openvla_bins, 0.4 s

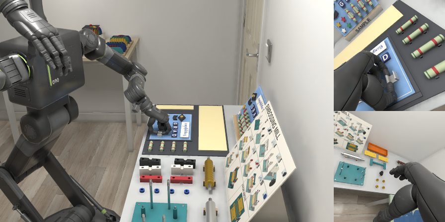R -289 -112 910, 2 90 44, 89 18 -41, 96, tips 15 -12 123, 21 106 124, 4 106 125, -13 107 122, -28 104 102. L -30 107 1657, 2 90 43, -100 -1 8, 6, tips 17 -32 106, 18 -61 108, 7 -45 63, -11 -43 56, -22 -42 51. Base. Camera 818, -2 -90 -44

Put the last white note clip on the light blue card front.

128 128 128 128 128 128 255 128 128 128 128 128 128 128 128 128 128 128 128 128 128 128 129 126 127 128 128 128 24 128 134 131 126 119 131 128 128 128 128 128 128 128 128 128 128 128 128
